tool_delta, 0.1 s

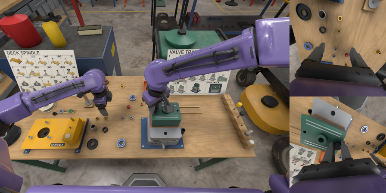R 42 475 288, 0 100 0, -83 0 -56, 23. L -206 584 366, 0 100 0, -1 0 100, 80. Base. Camera 715, 0 80 60, 100 0 0

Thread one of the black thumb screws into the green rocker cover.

R499501501500500578477 L500500500 B500500500
